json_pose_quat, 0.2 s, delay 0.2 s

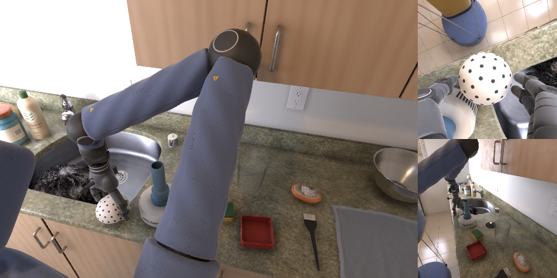R 474 113 984, -1 0 -100, 43 90 0, 118, tips 0 -76 176, 15 65 178, -15 64 179. Camera -21 -344 1748, 77 17 -62, 24 -97 2
{"arm": {"position": [0.474, 0.113, 0.984], "rotation": [0.003, -0.218, -0.976, 0.000], "gripper": 0.118, "thumb": [0.000, -0.076, 0.176], "index": [0.015, 0.065, 0.178], "middle": [-0.015, 0.064, 0.179]}}

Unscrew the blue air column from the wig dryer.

{"arm": {"position": [0.486, 0.085, 1.052], "rotation": [0.001, -0.245, -0.970, 0.001], "gripper": 0.123, "thumb": [0.000, -0.073, 0.176], "index": [0.015, 0.072, 0.178], "middle": [-0.015, 0.071, 0.178]}}
